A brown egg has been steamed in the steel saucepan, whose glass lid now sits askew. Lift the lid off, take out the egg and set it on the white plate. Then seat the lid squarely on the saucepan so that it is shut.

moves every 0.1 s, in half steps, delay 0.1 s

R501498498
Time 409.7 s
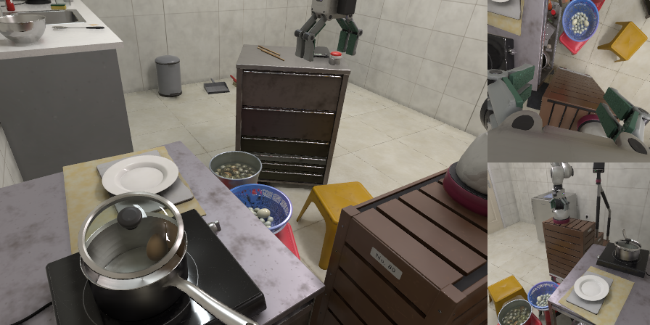C533 R549550443500600500588500548112

R494500490502498501500
R482504478502494501496
R464510460504486500500
R445518441506480501495
R430522425508474502500
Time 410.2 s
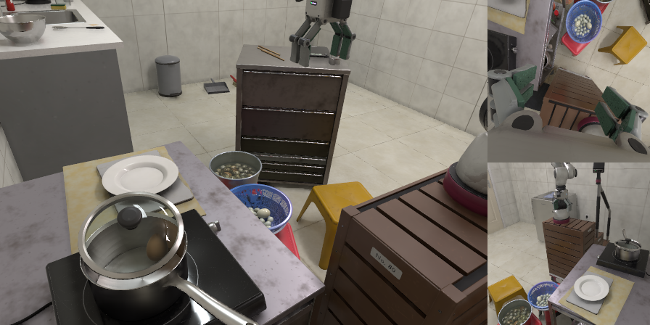C533 R543551438500600503584499553106

R422524418507472504497
R420526415507472504500
R420526415509472504497
R420526415509470504500
R420524415507470504497
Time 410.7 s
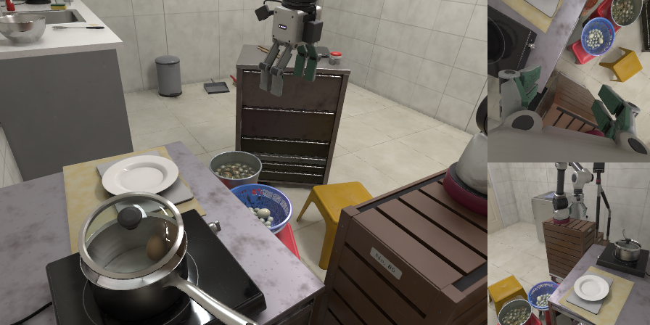C533 R523558418497599511569494572098

R420526415507472504500
R420526415507472504497
R420526415507470504500
R419526417509470504497
R419526417509472504500
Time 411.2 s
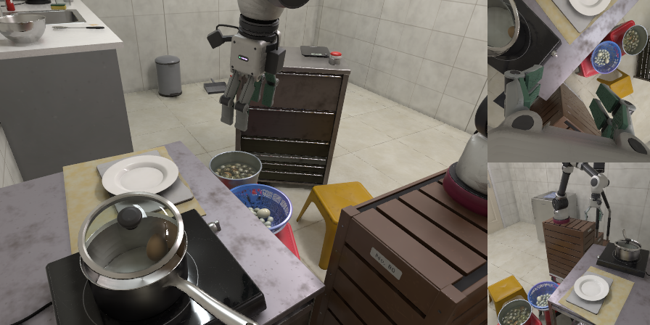C533 R502565397493598517549489587089

R419524417507472504497
R419524417507470504500
R420524415506470505497
R421526416508470506500
R421526418509470504497
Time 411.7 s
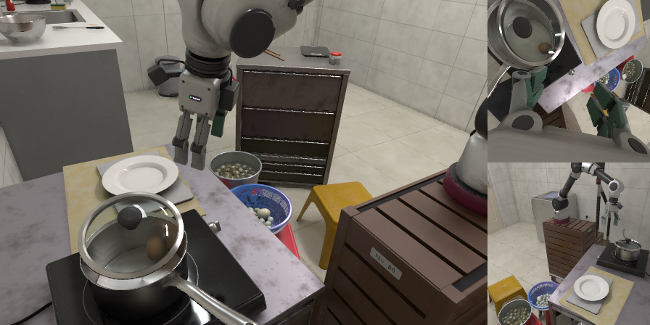C533 R479573374485596522524482595082

R420526419509470504500
R420528419507472504500
R426534434507474504500
R437544453507476504497
R453542474504480504500
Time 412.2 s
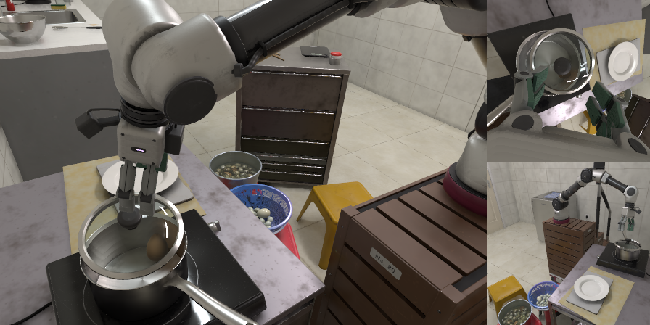C533 R459582356479594525501475597076

R469532487503486504500
R483516494
R494506499
R500498500499498502500
hold
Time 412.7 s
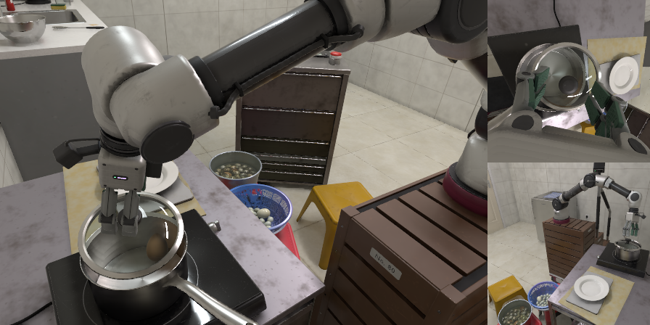C533 R454587355476594525496474596076

hold
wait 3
R504496500
R504494500
hold
hold
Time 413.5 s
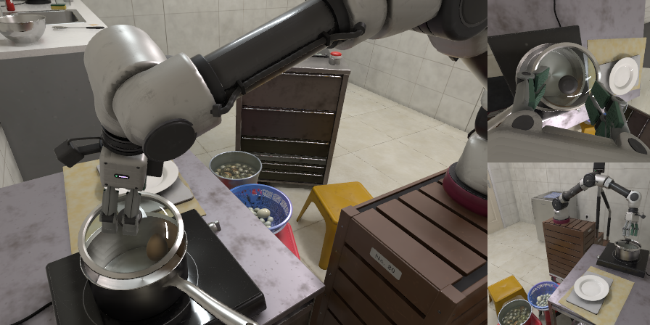C533 R454586355475594524495474596076

hold
R505506503498500499496
R507516508496500498489
R505528512
R501532512498500499486
R498530508
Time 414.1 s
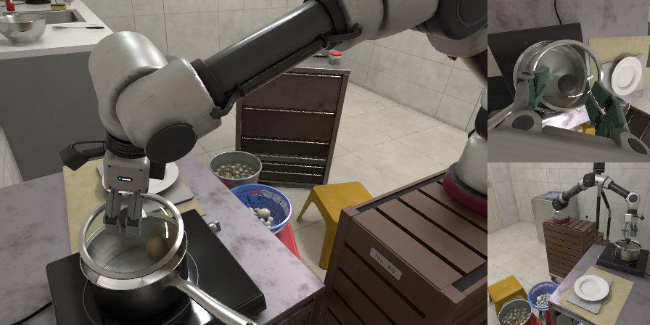C533 R455591356476594523495475597075

R497520505
R501508503
R502500501
hold
R503496499499500502463
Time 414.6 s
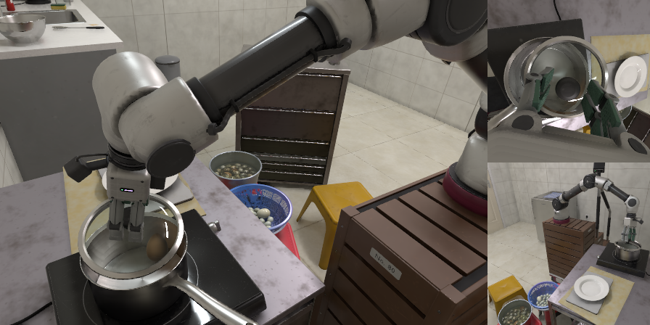C533 R454595358477595522495476597062

hold
R503496499
hold
hold
hold
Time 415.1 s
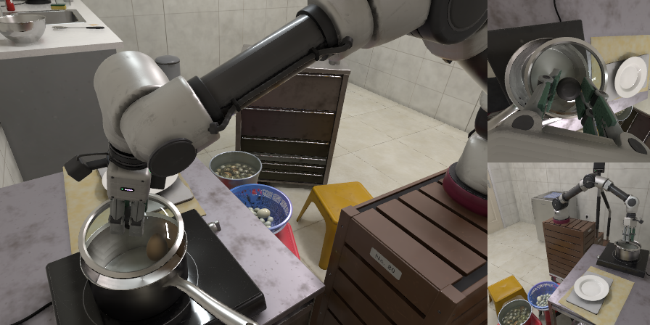C533 R454595357476595522495476597038

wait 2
R503486499496500498500
R503472499493502496500
R503454499482502491500
R504446504474500489500
R514448534474500489500
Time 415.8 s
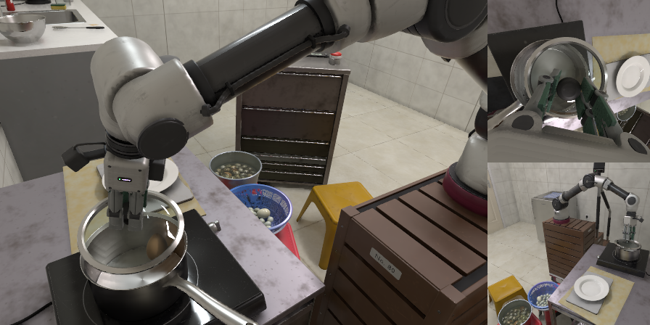C533 R454589357480597514495485599038

R526460564479500492500
R534476593487500498500
R538490606
R542498613501500503500
R542498613501500503500
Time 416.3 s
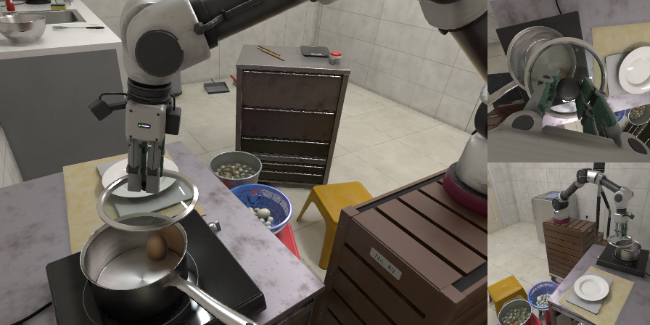C533 R461584377483599501494498600038

R542498613501500503500
R542498613501500503500
R542498613503500504500
R542498613503502504500
R540502612501502503500
